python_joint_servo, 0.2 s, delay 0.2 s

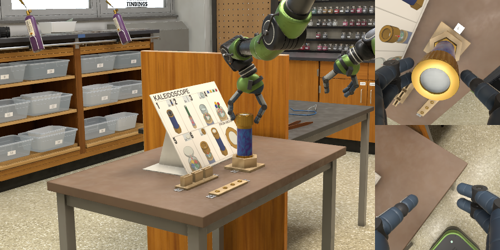R joints 48 -18 123 50 -78 77, 406 -429 243, 46 -30 -84, -69 -71 -12, 53, tips 0 -36 145, 12 34 146, -12 34 146. L joints -30 40 46 27 -100 64, 579 -98 177, 13 9 -99, -83 -53 -16, 64, tips 0 41 145, 12 -40 147, -12 -40 147. Torso joints 818. Base. Camera -581 1553 540, 64 -74 -19, -76 -65 -2
right.servo_j([0.837, -0.323, 2.150, 0.866, -1.364, 1.346])
right.gripper.move(0.053)
right.move_thumb(0.000, -0.036, 0.145)
right.move_index(0.012, 0.034, 0.146)
right.move_middle(-0.012, 0.034, 0.146)
left.servo_j([-0.518, 0.692, 0.798, 0.476, -1.745, 1.109])
left.gripper.move(0.064)
left.move_thumb(0.000, 0.041, 0.145)
left.move_index(0.012, -0.040, 0.147)
left.move_middle(-0.012, -0.040, 0.147)
torso.move(0.818)
base.move(0.000, 0.000, 0.000)

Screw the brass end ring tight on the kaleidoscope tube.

right.move_middle(-0.012, 0.035, 0.146)
left.servo_j([-0.516, 0.560, 1.025, 0.482, -1.330, 2.027])
left.move_index(0.012, -0.041, 0.147)
